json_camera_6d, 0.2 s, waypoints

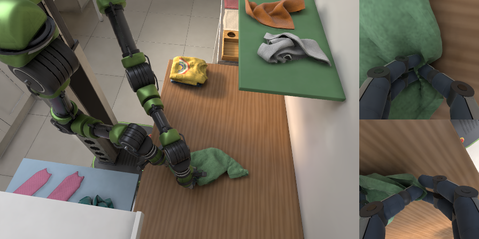R -76 166 917, 15 27 95, -71 -64 29, 0, tips 0 -4 140, 12 7 145, -12 7 144. L 66 260 940, 36 34 87, -7 94 -33, 0, tips 0 6 146, 12 -6 148, -12 -5 147. Base. Camera 1766, 0 -51 -86
{"right": {"position": [-0.076, 0.166, 0.917], "rotation": [-0.691, 0.717, -0.095, -0.708, -0.645, 0.288], "gripper": 0.000, "thumb": [0.000, -0.004, 0.140], "index": [0.012, 0.007, 0.145], "middle": [-0.012, 0.007, 0.144]}, "left": {"position": [0.066, 0.260, 0.940], "rotation": [0.931, -0.060, -0.361, -0.069, 0.940, -0.335], "gripper": 0.000, "thumb": [0.000, 0.006, 0.146], "index": [0.012, -0.006, 0.148], "middle": [-0.012, -0.005, 0.147]}, "base": [0.000, 0.000, 0.000]}

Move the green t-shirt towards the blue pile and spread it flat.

{"right": {"position": [-0.076, 0.166, 0.917], "rotation": [-0.687, 0.719, -0.104, -0.713, -0.639, 0.290], "gripper": 0.000, "thumb": [0.000, 0.009, 0.134], "index": [0.012, -0.006, 0.138], "middle": [-0.012, -0.006, 0.138]}, "left": {"position": [0.072, 0.253, 0.930], "rotation": [0.937, -0.070, -0.343, -0.091, 0.898, -0.430], "gripper": 0.000, "thumb": [0.000, -0.021, 0.130], "index": [0.012, 0.017, 0.136], "middle": [-0.012, 0.016, 0.136]}, "base": [0.000, 0.001, 0.000]}
